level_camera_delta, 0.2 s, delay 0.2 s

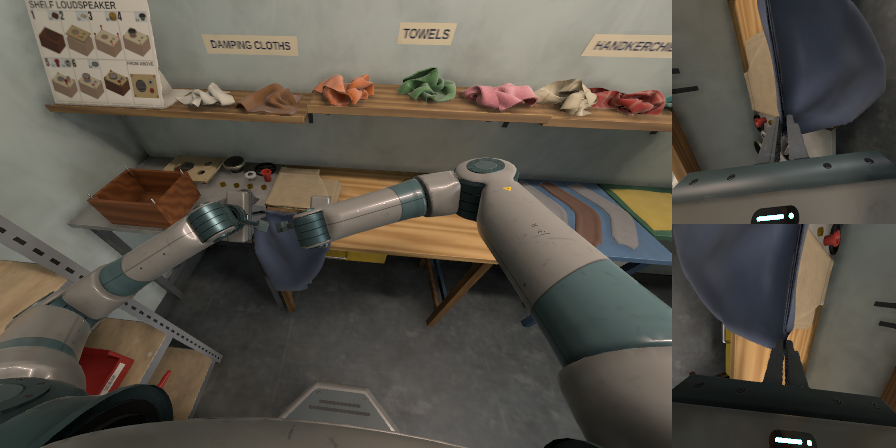R -29 513 499, 8 64 76, 6 -77 64, 5. L -242 511 517, 7 64 77, -6 77 -64, 11. Base. Camera 1433, 0 74 67, 100 0 0

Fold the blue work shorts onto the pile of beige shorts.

R506513558502499500495 L506513558502500500495 B500500500
